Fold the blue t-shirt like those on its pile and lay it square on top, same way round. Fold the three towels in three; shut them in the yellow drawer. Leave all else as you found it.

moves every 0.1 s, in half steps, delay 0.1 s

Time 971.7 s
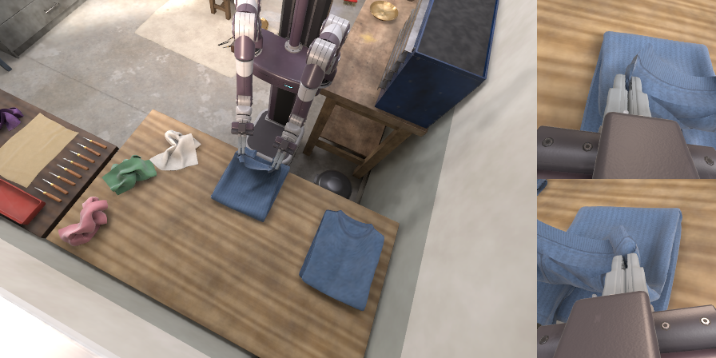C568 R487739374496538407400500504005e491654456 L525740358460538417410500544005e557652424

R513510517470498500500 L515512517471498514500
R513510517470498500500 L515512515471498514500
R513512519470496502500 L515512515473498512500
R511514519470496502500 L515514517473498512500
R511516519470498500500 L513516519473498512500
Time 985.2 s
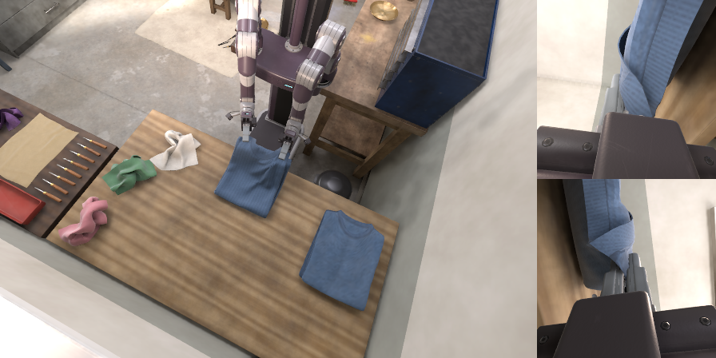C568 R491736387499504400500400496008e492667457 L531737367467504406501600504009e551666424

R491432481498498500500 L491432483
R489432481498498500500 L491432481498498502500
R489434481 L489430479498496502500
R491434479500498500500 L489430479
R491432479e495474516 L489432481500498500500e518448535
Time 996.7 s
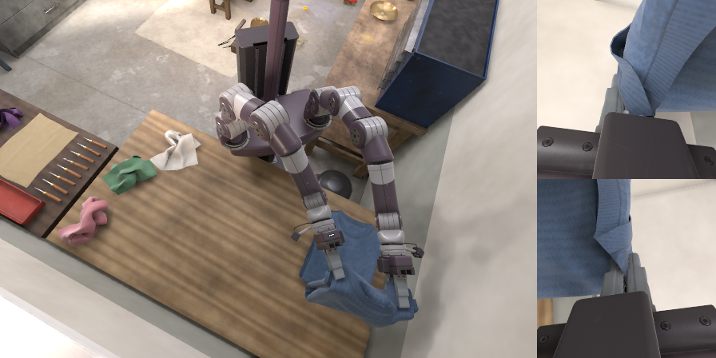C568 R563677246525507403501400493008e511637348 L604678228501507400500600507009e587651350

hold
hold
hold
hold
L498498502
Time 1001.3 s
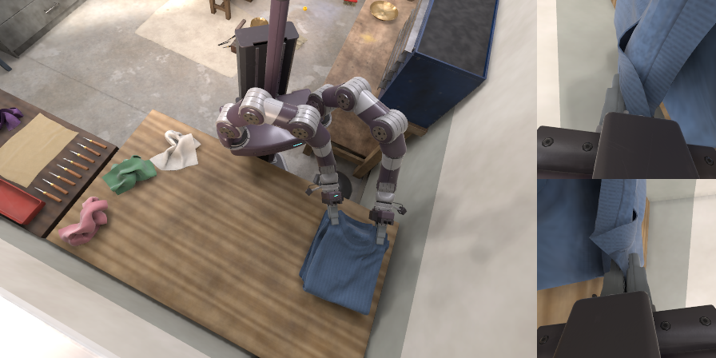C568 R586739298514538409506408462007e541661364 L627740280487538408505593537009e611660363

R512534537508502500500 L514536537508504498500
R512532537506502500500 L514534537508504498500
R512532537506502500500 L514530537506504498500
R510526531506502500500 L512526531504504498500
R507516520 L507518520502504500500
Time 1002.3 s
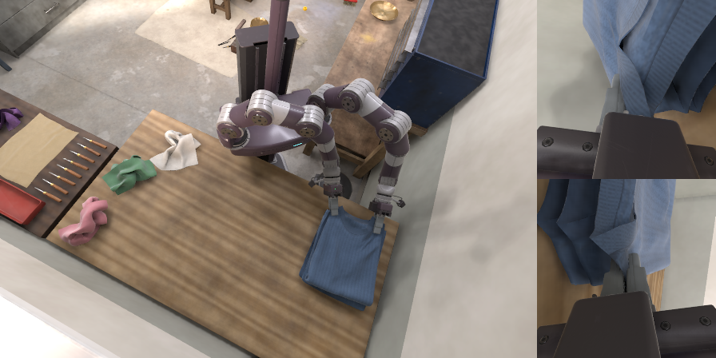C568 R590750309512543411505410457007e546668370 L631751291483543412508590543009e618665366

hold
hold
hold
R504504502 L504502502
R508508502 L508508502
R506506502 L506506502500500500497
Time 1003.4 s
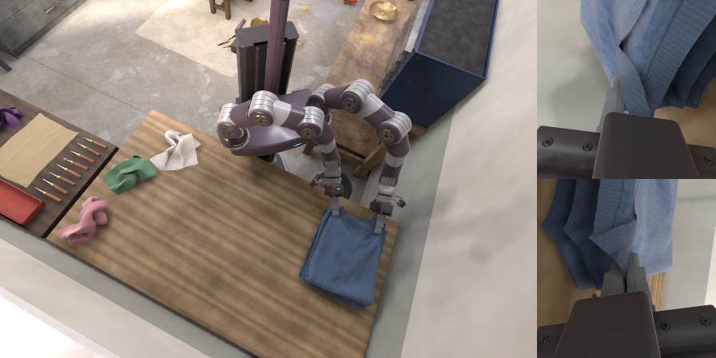C568 R592751309512544411506410457007e547670370 L633752291483543411508590543009e619667366

R498498502500500500523 L498498500500500498521
hold
hold
hold
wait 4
R499498510 L501496510502500500500
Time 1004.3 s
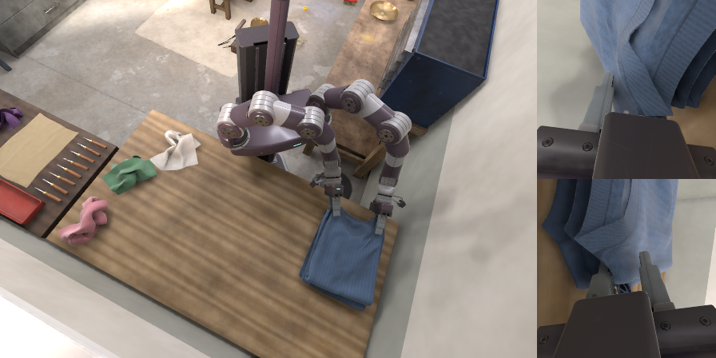C568 R592751309512544411506410457030e547670370 L633752291483544412509590543030e619667366

R503496518502498500500 L505496518
R506494528504494500500 L508494527502500500500
R508494535504492500500 L510494535504500500500
R508494537504492500500 L512494537504500498500
R506494538506490502500 L512494537506500498500
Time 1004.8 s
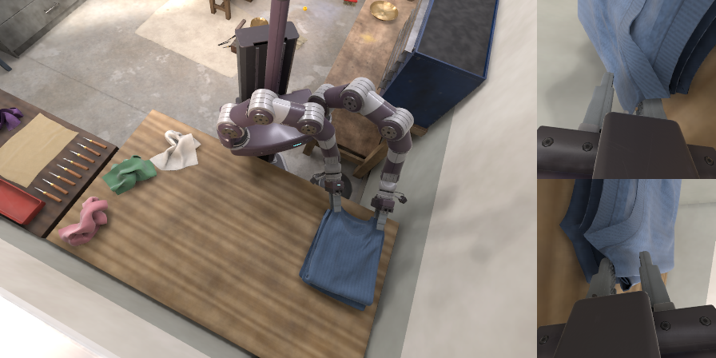C568 R594751316516546413508411455030e547667374 L636752297484546413508589545030e621664370

R504496538508484502500 L510494537508498498500
R504494538510478503500 L510494537510498499500
R504494538512476503500 L510492535512498497500
R502494540512478503500 L510494535512496497500
R498494532510482503500 L508494529508498498500
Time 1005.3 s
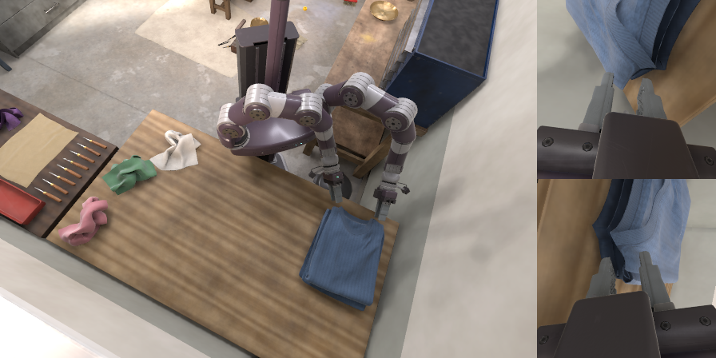C568 R595750326530554421519416450030e543659378 L639750307486554417509584553030e621658376

R497496524508486502500 L505494520506498498500
L501496512
R498498504 L498498504502500500500
hold
hold
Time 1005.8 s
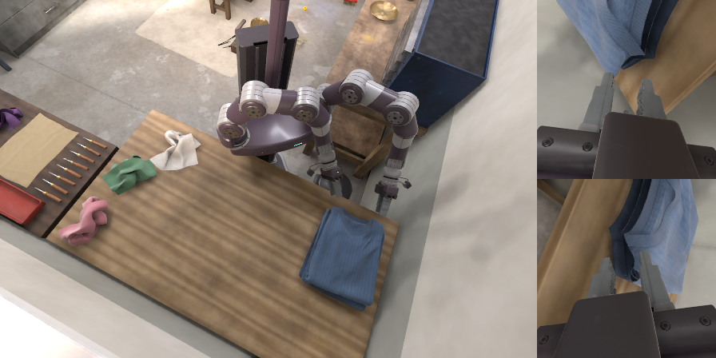C568 R595749331535557426524418448030e541656378 L640750311488557419509582557030e621656377

hold
R498492500 L498492502
R498482500e494488500 L498482502e504484498
R498470502e496476502 L498470502e502472498
R498460502e498466502 L498460500e498466502
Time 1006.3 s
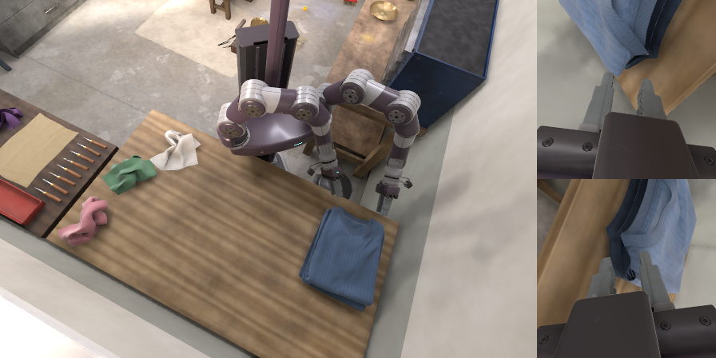C568 R595745331535557426524418448030e540653378 L640746311488557419509582557030e621652377

R496460502e498466500 L498460502e498466502
R496464500e498468500 L496462502e500466500
R498466500e502470500 L498466500e502468500
R498464502e502468500 L498466500e500468500
R498464502e500466500 L498464502e500468500
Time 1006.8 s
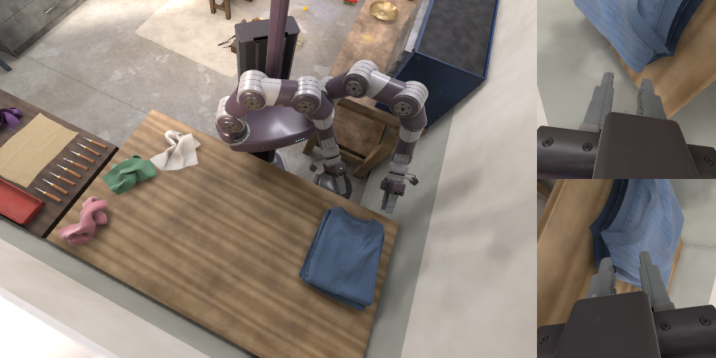C568 R595735331535557426524418448030e539644378 L640737311488557419509582557030e620643377

R498468502e502470500 L496466502e502470500
R498468502e502470500 L498466502e502470500
R498468500e502470500 L498468502e502470500
R498466500e500470500 L498466500e502468498
R498464502e500466500 L498462500e500466500
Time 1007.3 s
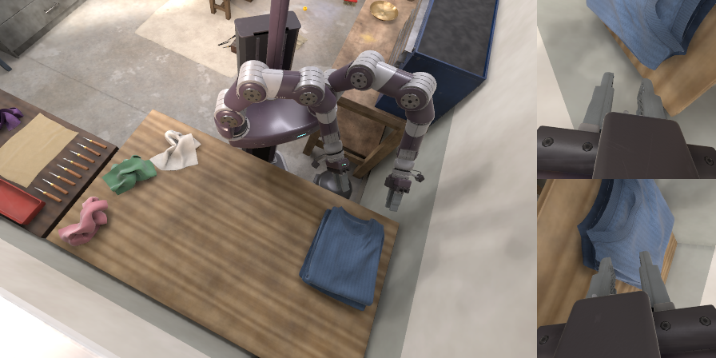C568 R595726331535557426524418448030e539635378 L640728311488557419509582557030e621634377

R496466502e502468500 L498466502e500470502
R496468502e502472500 L498468502e502472500
R498468502e500470500 L496466502e502470500
R498468500e502472500 L496468502e500470500
R498468500e500470500 L498468502e500472500
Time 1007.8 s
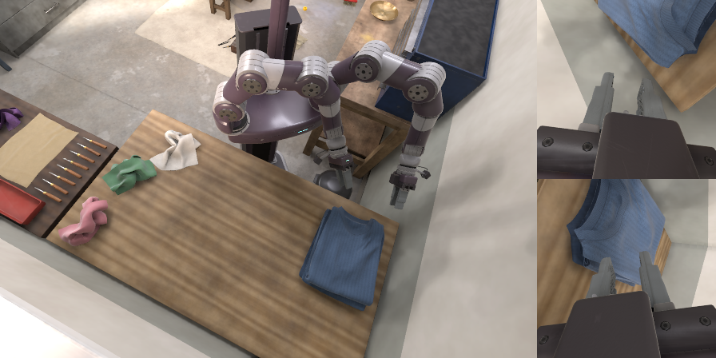C568 R595718331535557426524418448030e539626378 L640719311488557419509582557030e620625377

R498470502e500472500 L498468500e502472500
R498468502e500472500 L498468500e502470498
R498468502e502470500 L498468502e502472500
R496468502e502470500 L498466502e500472502
R496470502e500472500 L498470502e500472500
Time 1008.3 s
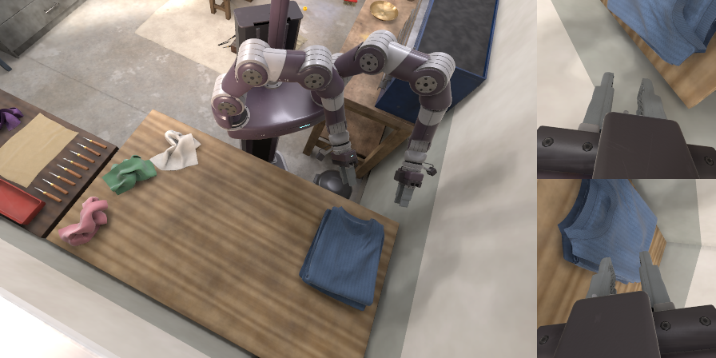C568 R595710331535557426524418448030e539618378 L641710311488557419509582557030e620617377

R498472502e502474500 L496472502e502474500
R498470500e502474500 L496470502e502472500
R498468500e500472500 L498468500e502470498
R496474502e504474498 L498474502e504476498
R496484502e506484498 L498484502e504484498
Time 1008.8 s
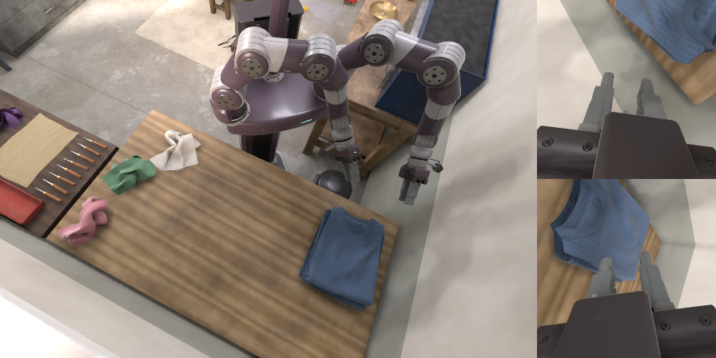C568 R595702331535557426524418448030e540610378 L640703311488557419509582557030e621609377

Re504496500 Le504494498
hold
R498498502
hold
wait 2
Re514494499 Le500500500
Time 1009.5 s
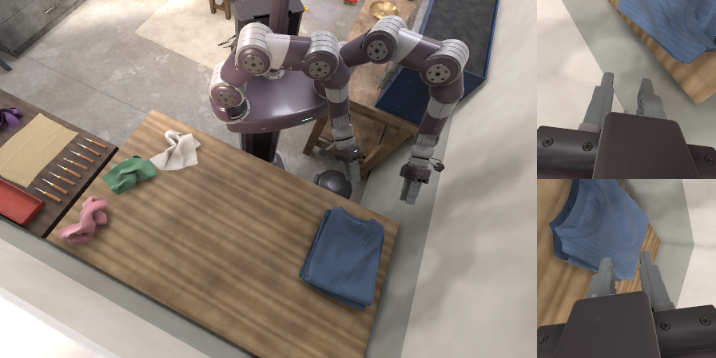C568 R595702331535557426524418448030e540609378 L640703311488557419509582557030e621608377

hold
hold
hold
R501492486502500496526 L502492492500492500526
R504488470505498490500 L511488483502484502500
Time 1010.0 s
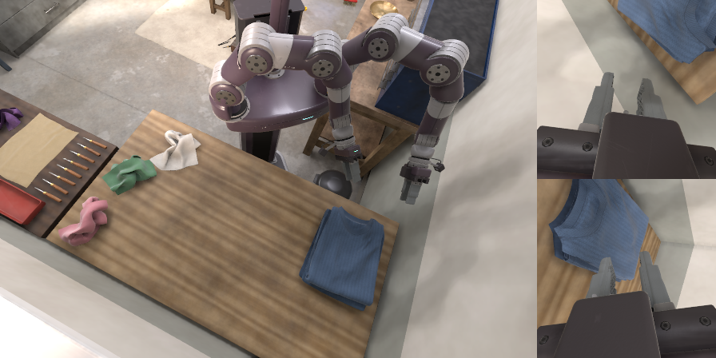C568 R596702330535557426524418448030e541608377 L641703311488557419508582557031e621608377

R505486454507498486500 L517484475502474502500
R503484444511498485500 L522480469502468502500
R501480444511496485500 L524478473502466504500
R497480448511496485500 L521478477502464506500
R493484454511498487500 L517478483502464508500
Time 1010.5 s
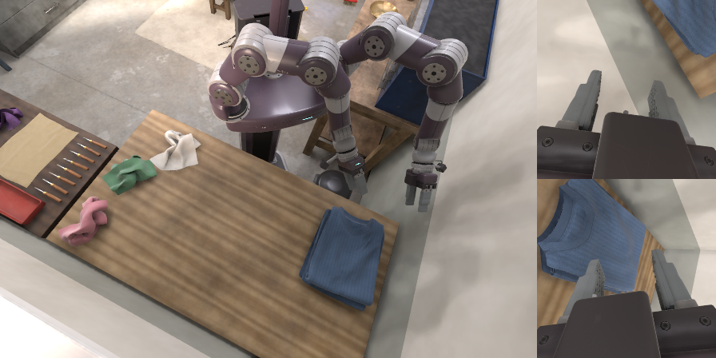C568 R597698316544558432515420441056e536605366 L647699303508559420490581558056e615604373

R490484457511498491500 L515480489501464510500
R486486461512496493500 L512482493501466512500
R482488465512496493500 L510484495501466512500
R478488467510496495500 L506486498501466514500
R476488471510496497500 L502486500501468514500
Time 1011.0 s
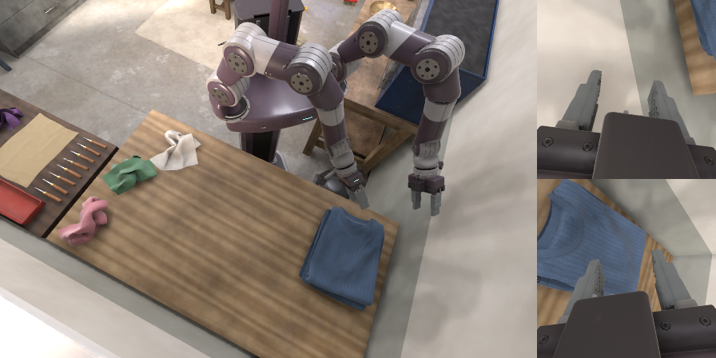C568 R594694304551562440511426433056e528602358 L651695300527562427462577551056e608601371

R473492474510498499500 L498486502499470516500
R471494476510498501500 L496488504499470516500
R469494478510498501500 L494492506499470518500
R465496480510498503500 L490492507499470520500
R465494482510498505500 L486492507501470520500
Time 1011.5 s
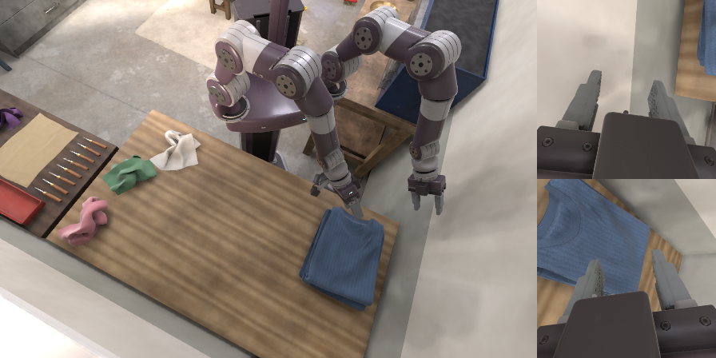C568 R586693297552567447512433427056e521600353 L651693301537567436437569536056e603597371

R463496486510500505500 L481494509501472520500
R459498486510500507500 L477494509499474522500
R455498485510502509500 L475496511499476522500
R449498483512512505500 L469494508503484518500
R447496483516522501500 L464494506507494514500
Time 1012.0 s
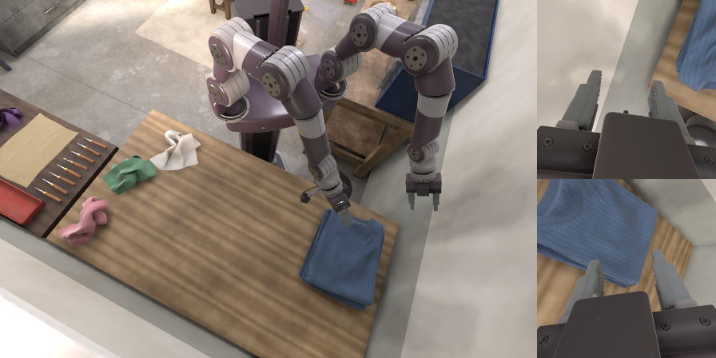C568 R575693292547575453515441421056e514598351 L646692303537575445417554517056e598594371

R445498485518526499500 L462494506509500511500
R445498485520530497500 L462494506510502509500
R447498489520530497500 L463496508510502509500
R446496491518530497500 L465494510509500511500
R446496493518530499500 L465492510509500511500
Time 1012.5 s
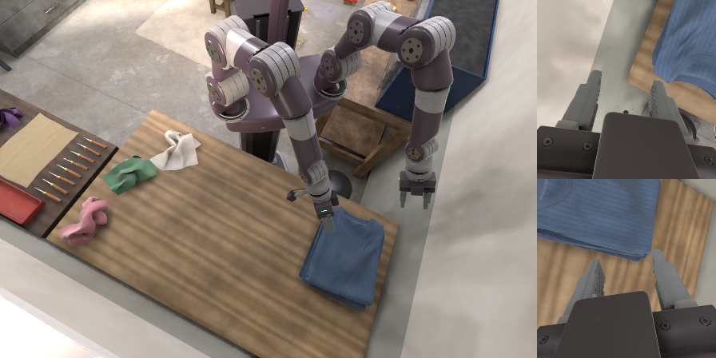C568 R561692288537582457492456410056e509594349 L636691305529583452412543521056e595590372

R450496497518530499500 L465494512510500509500
R452498501518532499500 L467494516510500509500
R452496503518532499500 L467492516509500511500
R454494507518532499500 L467490518511498511500
R455494509518532499500 L469490520512498509500
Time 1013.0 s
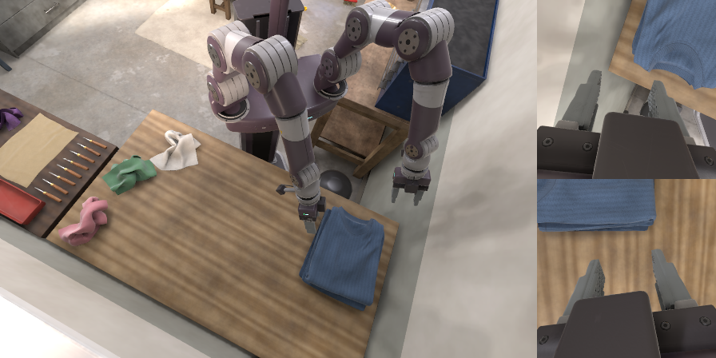C568 R548691288527589462464473411056e506588347 L627689309522589460409533524056e591586374

R459494512516530499500 L471490522512498509500
R461492514516530499500 L471490522511496511500
R461492518518532499500 L471488524511496511500
R463492520518532501500 L472488526511496511500
R465490522516530501500 L474488529512496509500
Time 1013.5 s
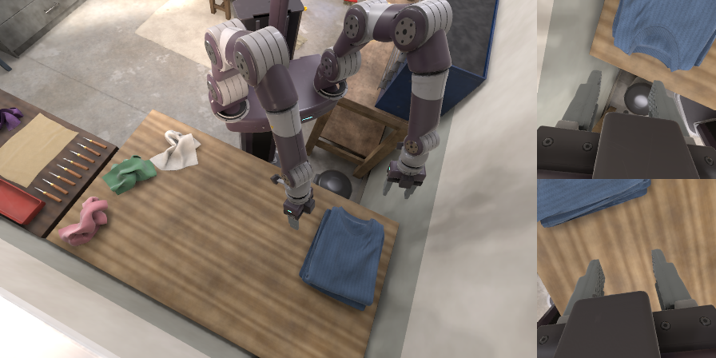C568 R537690292518594471438488423056e502584348 L619686315514594470405522523056e588583377

R467488524516530501500 L474486531512496509500
R468488526518532501500 L474486531511496511500
R470488528518532503500 L474484531513494511500
R472488530516532503500 L476484535514494509500
R474486533516532503500 L476484537514494509500
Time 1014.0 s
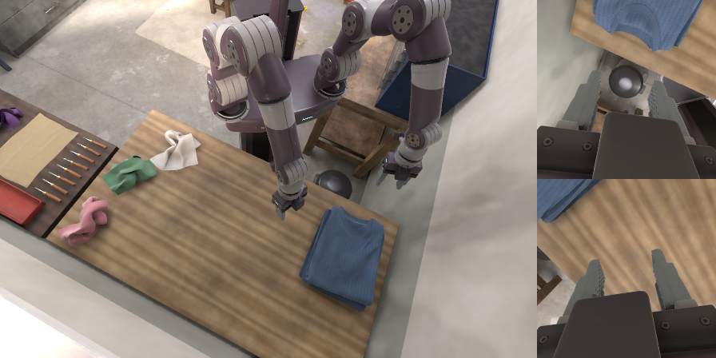C568 R528687298509598482417498444056e499581351 L613683323507598482403511521056e586579380

R474484535516530505500 L476482537514494509500
R476486537516528505500 L478482537514494509500
R482488531514524505500 L482484531512494509500
R487490521510518505500 L487488521510494507500
R493494512 L493494512
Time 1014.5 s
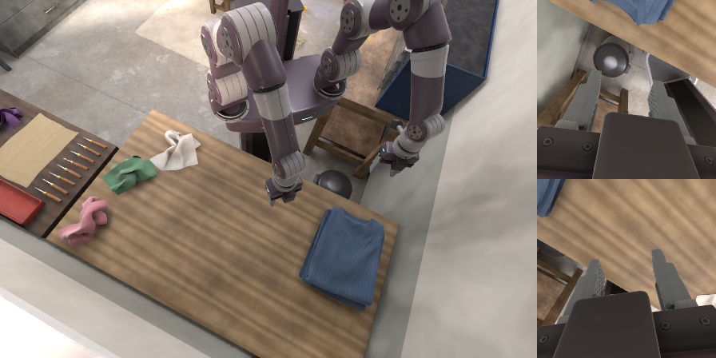C568 R522683307503600494405500467056e497579354 L607678332500600493401501516056e584577384

hold
R498498502500500500500
hold
hold
B497497494
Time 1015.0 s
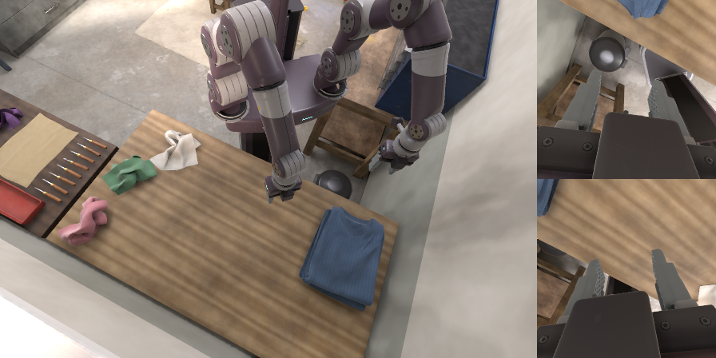C568 R522683307502600495405500470056e497578354 L607678332499600495401500515056e584577384

R500500502 B493491483
B488485472
B483480461
B478475451
B473470442
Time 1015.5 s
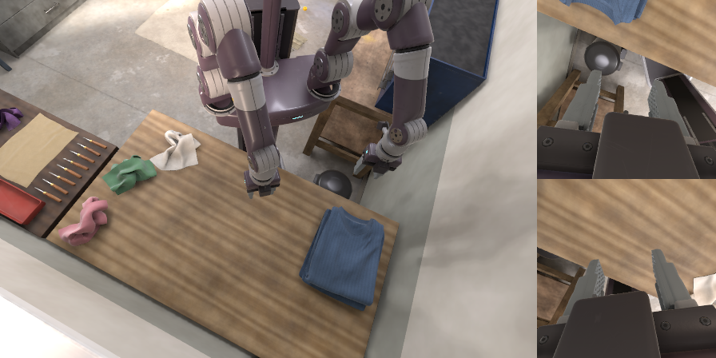C568 R499683313501600495402500481056e479578363 L586678327499600495404500527056e569576382

B470467435
B468464429
B467463427
B465462424
B465462424
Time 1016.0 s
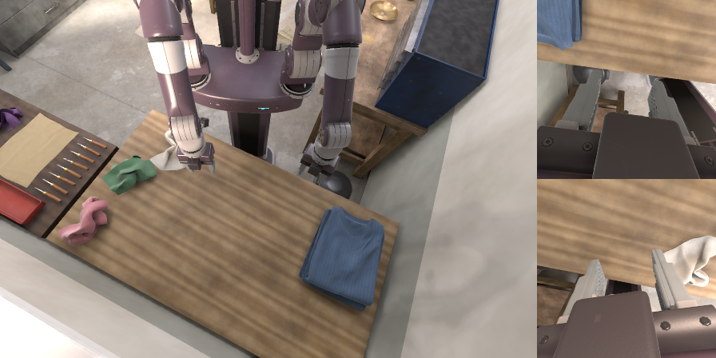C568 R449683335500600495400500509056e444578389 L536678326498600496415500552056e535577382

B466463426
B467464430
B470467435
B474471442
B478475451
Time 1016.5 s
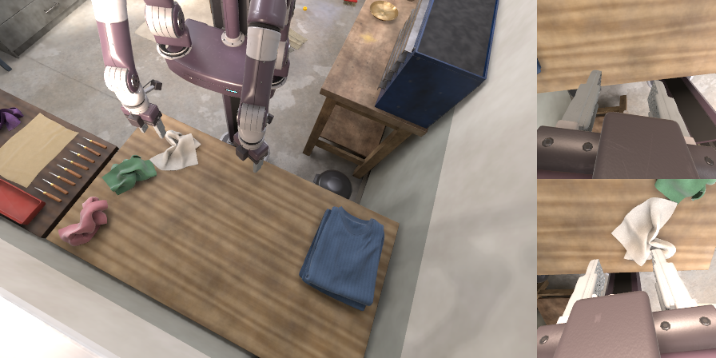C568 R408683369499600495406501534056e418578421 L491678338497600496431501572056e505577392

B482479460
B488485472
B493492484
hold
hold
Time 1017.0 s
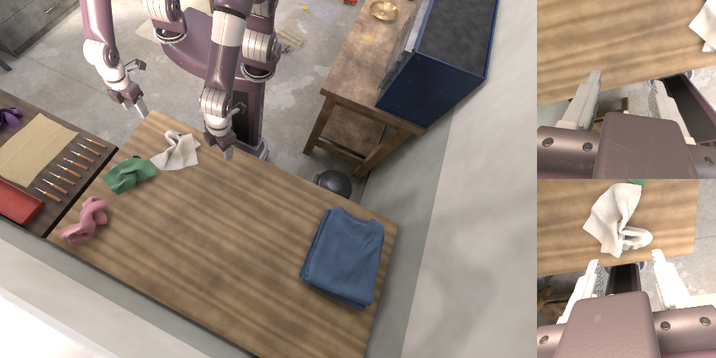C568 R397683384498600495410500543056e411578435 L475678344496600496438501578056e494577397

hold
hold
hold
hold
hold
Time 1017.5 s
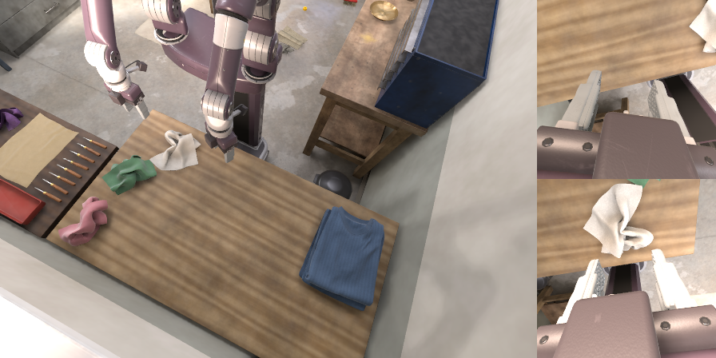C568 R397683383498600495410500543056e411578435 L476678344496600497438500578056e495577397

hold
hold
hold
R498512502500492500478 L491512510500502500479
R496526502500484500500 L479530519500504500500
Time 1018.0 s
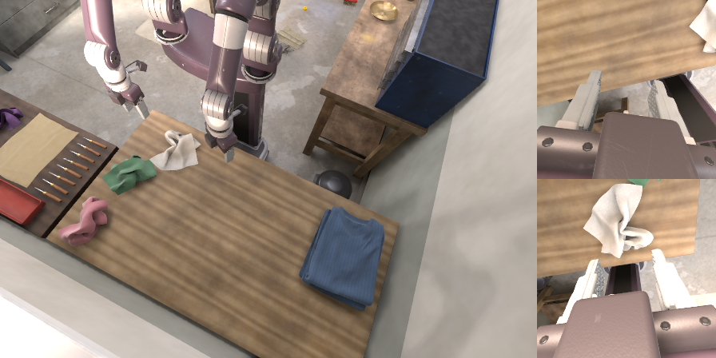C568 R397684383498600495408500540039e410579434 L475679344496600497438500579047e494577396

R494542500500476500500 L468546526500506500500
R492554498500470500500 L460558530500510498500
R492558498500468500500 L456566534500510498500
R492560498500466502500 L456566534500510500500
R492558498500466502500 L458564534500510502500
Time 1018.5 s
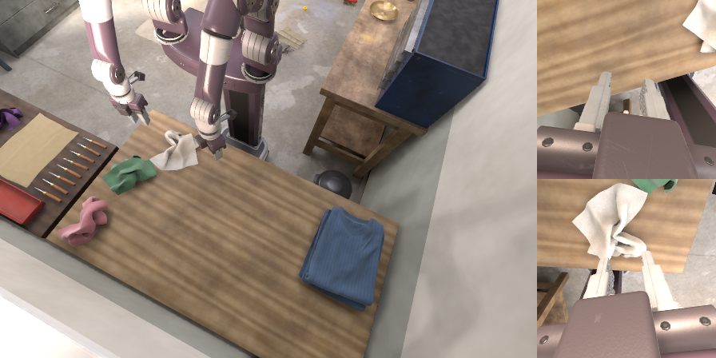C568 R395699382499600496401500513034e407587424 L465696352498600498445501583035e486583391

R494558498500466500500 L456564536500510502500
R494560500500466500500 L456566536500510500500
R492560500500466502500 L456566534500510500500
R492558498500466502500 L456566534500510500500
R492558498502466500500 L456564534500508500500
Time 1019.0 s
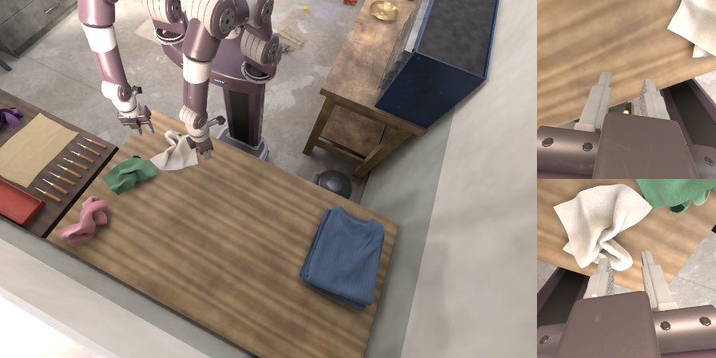C568 R393717380500600497402499480034e403599415 L453714361499600498453501588035e473595387

R492558498500466500500 L456564534500510502500
R492558498500466502500 L458566536500510502500
R494558498500466502500 L458566536502510500500
R494558498500466500500 L456564534502510500500
R492560498500466500500 L456566534500510502500
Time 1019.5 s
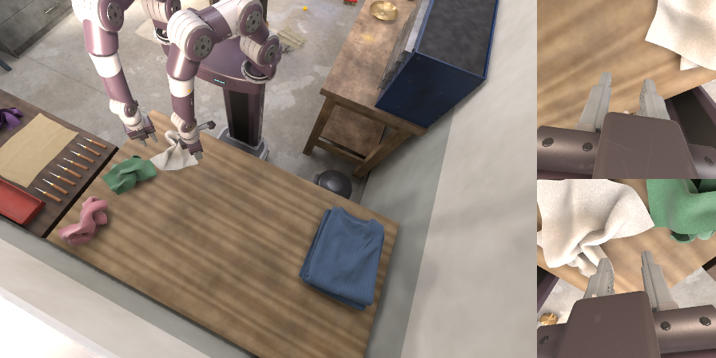C568 R390734379500600499414500449034e399613407 L441733369500600500461500592035e459610386

R492560498500468500500 L456566534500510502500
R492558498500468502500 L456564534500510500500
R494554498500468502500 L460562534500510500500
R496544498500474500500 L468550528
R498530498500482500500 L477534519500504502500
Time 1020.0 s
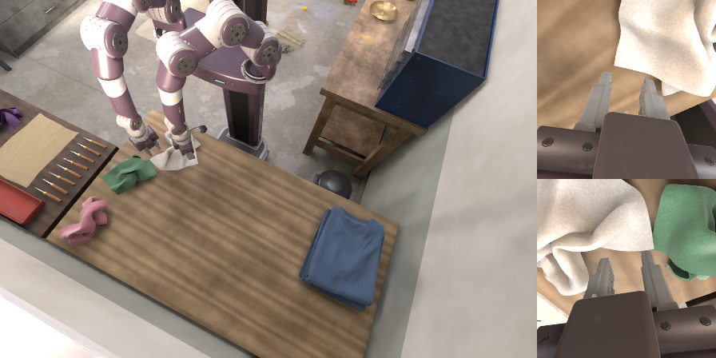C568 R388750378501600500433501426034e397628402 L429750378501600500469501595035e447627390

R500514500500490502500 L487518511500504502500
hold
R502498502
R502498502498500500500 L502498500
hold
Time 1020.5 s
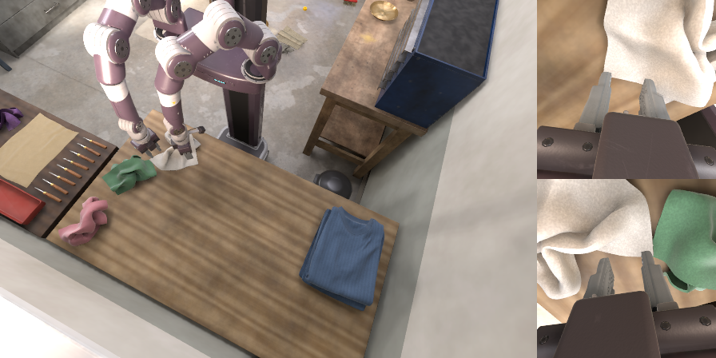C568 R388752378500600500436500423034e397630402 L428753379500600500470500595035e446629390

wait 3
R502498500
L502498500
R504498500
hold
hold
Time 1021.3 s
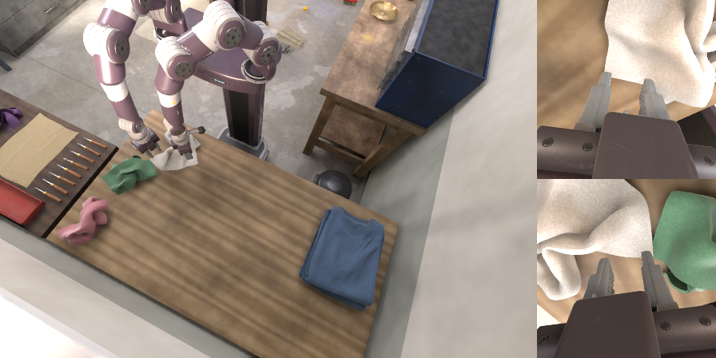C568 R388752378500600500436500423034e397630402 L428753379500600500470500595035e446629390

hold
R500506502 L502506500
R500514502 L502516500
R502524500 L502524502
R502530500 L502528502
R502532502 L502532500
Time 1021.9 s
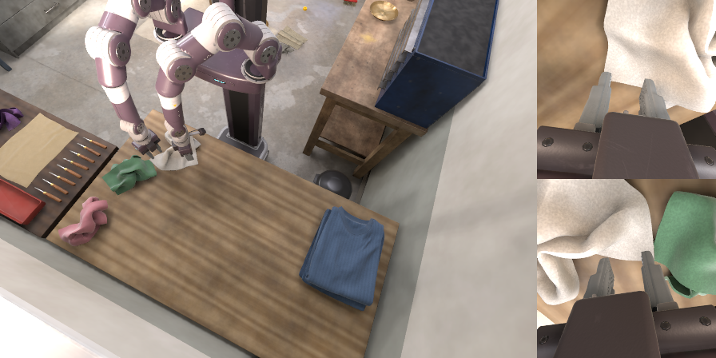C568 R388756378500600500436500423034e396635401 L428757379500600500470500595035e445634390

R502530502 L502532500
R502530502 L502532502
R502530502 L502530502
R502524500 L502524502
R502518500 L502516502
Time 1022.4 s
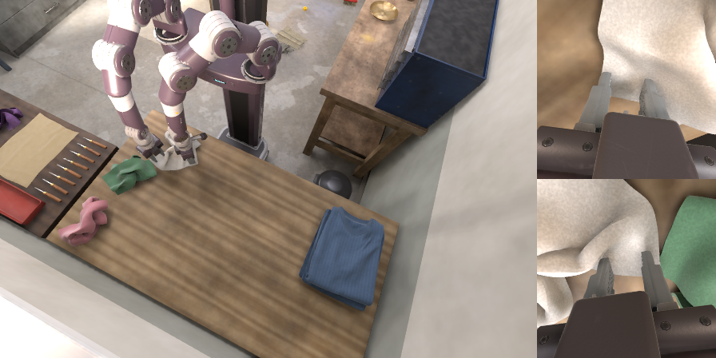C568 R388765378500600500436500423034e396643400 L428766379500600500470500595035e444643389

L502508502
hold
hold
hold
R504504504500500500492 L500504506500500500492
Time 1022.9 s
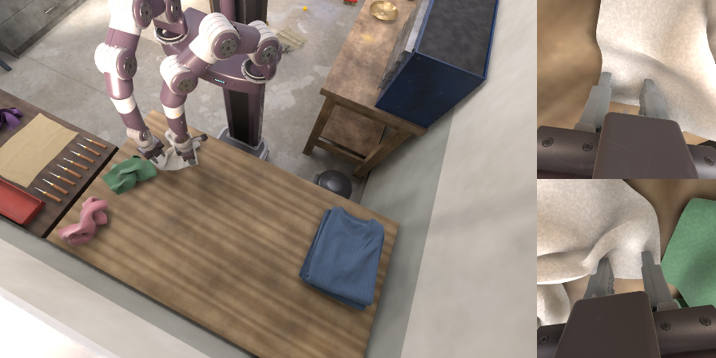C568 R388766377500600500436500423034e396644400 L428768379500600500470500595035e444643389

R506504508 L499504510
R506502508500500500492 L500502506500500500494
L502504504
hold
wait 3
R506502506502500500492 L502504506500500500492
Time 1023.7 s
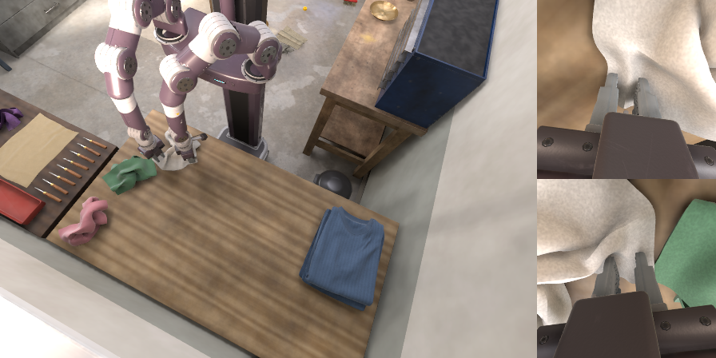C568 R389766378500600499436499423022e396644400 L427767380500600500470500595021e444643390

R507502510 L500504508
R506502508500500500497 L502504506500500500494
hold
R504502504502500498500
hold
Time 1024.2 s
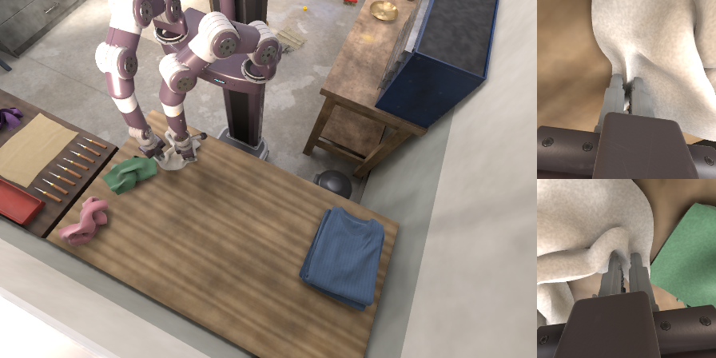C568 R389766379500600499436499423011e397643400 L427767380500600500470500595011e443643390

hold
R502502504
hold
hold
R506502508500500500496 L502504506500500500496
R507502510 L501504510
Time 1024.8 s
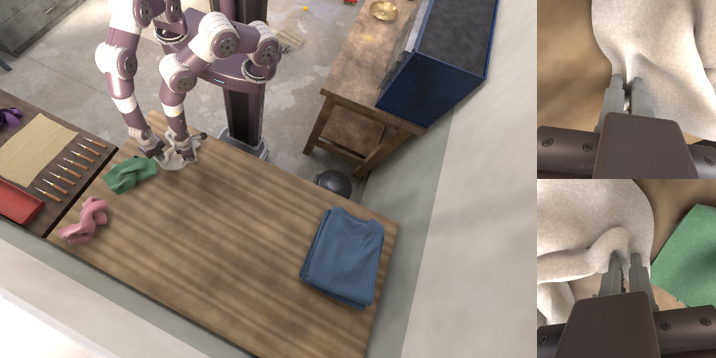C568 R389766379500600500436500423011e397643400 L427767381500600500470500595011e443643391

R506502508500500500497 L502504508500500500496
L502504506500500498497
hold
hold
hold
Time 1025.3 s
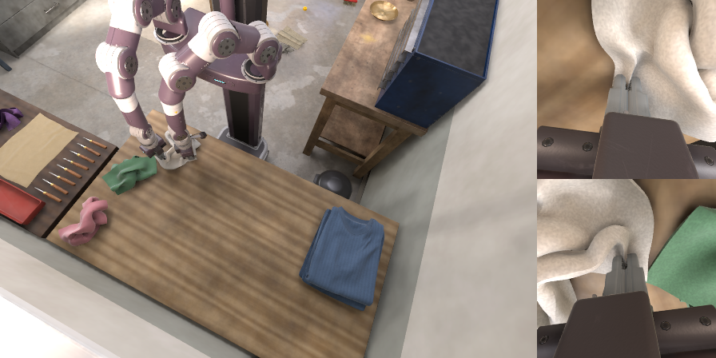C568 R390766380500600499436499423004e397643400 L427767381500600499470501595004e443643391

R504484508 L506484502502504500500
R505462512502496500500 L508464500500510500500
R505438510502494500500 L510440499500516500500
R507422512500492500500 L516422497500522500500
R507418512498490500500 L518418493498526500500
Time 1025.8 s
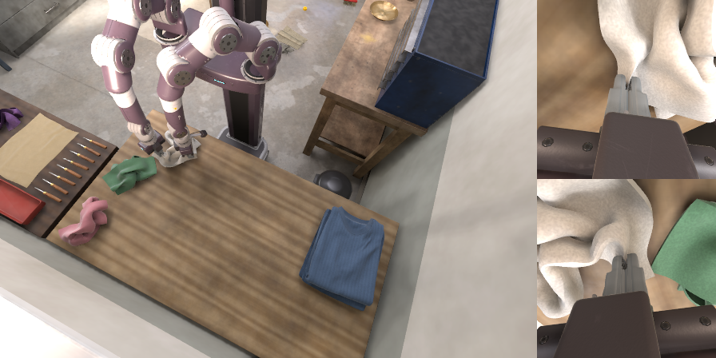C568 R391757381500600499439499421004e398631402 L428758381500600500479500598004e445631391

R507420510498490502500 L519420487494530500500
R508426506496490504500 L521426481492532500500
R508428504496490504500 L523428477492532500500
R510430503496490504500 L524428473492532500500
R512430503494490504500 L526428471492532500500
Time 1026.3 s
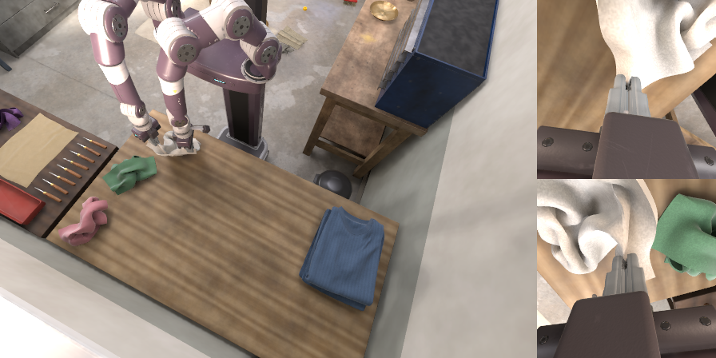C568 R392736384497600495446494416004e402611409 L434737376498600494508506600004e454611392

R512428501494490504500 L528430470492532500500
R512430501494490504500 L526430469492532500500
R512430499494490504500 L526428469492532500500
R512428495494490504500 L526428469492530500500
R514426493492492504500 L528426468490520501500
